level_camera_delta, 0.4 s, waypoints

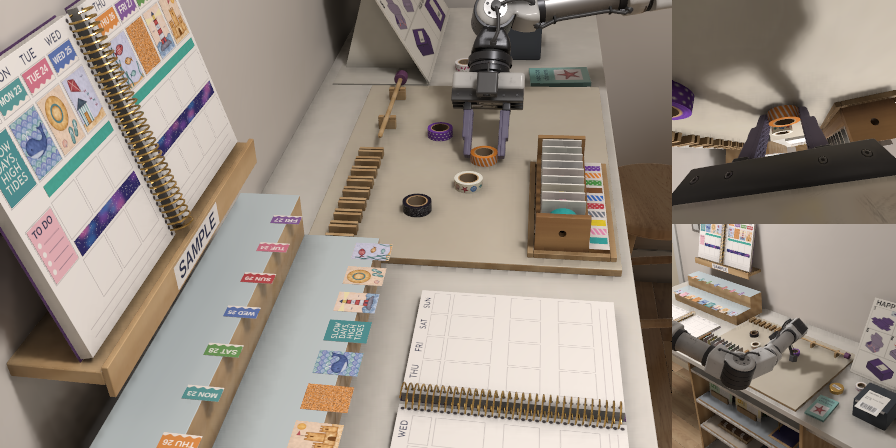R 185 618 1163, -15 74 -66, 98 0 -22, 41. Camera 647, -4 53 84, 100 8 0

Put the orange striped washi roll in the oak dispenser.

R531430470547500490495
